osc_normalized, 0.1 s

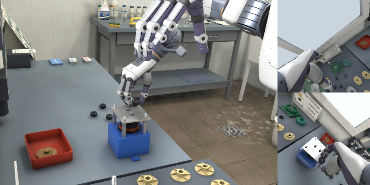R 481 -225 139, 0 -1 -100, 99 17 0, 29, tips 14 25 124, 24 69 125, 6 69 125, -10 40 66, -22 39 60. L 572 116 391, 0 0 -100, -100 0 0, 96, tips 15 12 123, 21 -106 124, 4 -106 125, -13 -107 122, -28 -104 102. Base. Camera 819 528 505, -39 -84 -38, -92 39 6

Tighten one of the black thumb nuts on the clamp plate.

[0.000, 0.000, 0.000, 0.000, 0.000, 0.000, 0.38, 0.000, 0.000, 0.000, 0.000, 0.000, 0.000, 0.000, 0.000, 0.000, 0.000, 0.000, 0.000, 0.000, 0.000, 0.000, 0.000, 0.000, 0.000, 0.000, 0.000, 0.000, -1.00, 0.000, 0.000, 0.000, 0.000, 0.000, 0.000, 0.000, 0.000, 0.000, 0.000, 0.000, 0.000, 0.000, 0.000, 0.000, 0.000, 0.000, 0.000]
